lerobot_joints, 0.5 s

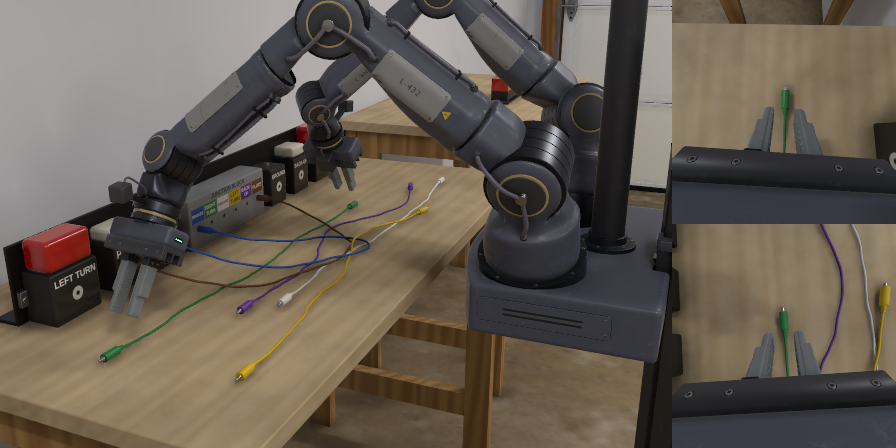R joints -27 56 -21 82 144 -64 127, 533 -196 67, -2 -52 -85, -100 4 0, 23. L joints 4 48 -21 77 131 -48 99, 557 483 66, 5 55 -83, 100 -10 -1, 23. Torso joints 539. Base. Camera -153 1259 530, 41 -85 -33, -90 -43 -2
{"right_j1.pos": -27.4, "right_j2.pos": 55.8, "right_j3.pos": -21.3, "right_j4.pos": 82.3, "right_j5.pos": 144.1, "right_j6.pos": -64.0, "right_j7.pos": 127.1, "right_grip.pos": 21, "left_j1.pos": 4.0, "left_j2.pos": 47.6, "left_j3.pos": -21.2, "left_j4.pos": 77.0, "left_j5.pos": 130.9, "left_j6.pos": -47.8, "left_j7.pos": 99.1, "left_grip.pos": 21, "t1.pos": 539.3, "forward.pos": 0.0, "left.pos": 0.0, "turn_left.pos": 0.0}

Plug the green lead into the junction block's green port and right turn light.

{"right_j1.pos": -23.3, "right_j2.pos": 58.8, "right_j3.pos": -22.2, "right_j4.pos": 84.2, "right_j5.pos": 142.0, "right_j6.pos": -57.0, "right_j7.pos": 128.1, "right_grip.pos": 21, "left_j1.pos": 8.5, "left_j2.pos": 53.5, "left_j3.pos": -21.4, "left_j4.pos": 72.2, "left_j5.pos": 131.3, "left_j6.pos": -45.1, "left_j7.pos": 100.9, "left_grip.pos": 21, "t1.pos": 539.4, "forward.pos": 0.0, "left.pos": 0.0, "turn_left.pos": 0.0}
